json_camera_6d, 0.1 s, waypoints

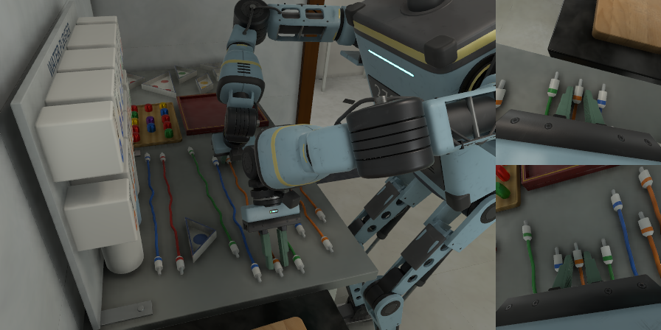R -56 -19 1090, -18 41 90, 96 -14 26, 22. L 59 197 770, 13 99 3, -96 14 -25, 21. Base. Camera 1409, 1 -83 -56
{"right": {"position": [-0.056, -0.019, 1.090], "rotation": [-0.233, -0.902, 0.363, 0.955, -0.143, 0.258], "gripper": 0.022}, "left": {"position": [0.059, 0.197, 0.770], "rotation": [0.254, -0.003, -0.967, -0.958, 0.137, -0.252], "gripper": 0.021}, "base": [0.000, 0.000, 0.000]}

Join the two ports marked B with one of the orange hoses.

{"right": {"position": [-0.056, -0.019, 1.090], "rotation": [-0.233, -0.902, 0.364, 0.955, -0.142, 0.259], "gripper": 0.000}, "left": {"position": [0.059, 0.197, 0.770], "rotation": [0.260, -0.004, -0.966, -0.956, 0.143, -0.258], "gripper": 0.000}, "base": [0.000, 0.000, 0.001]}
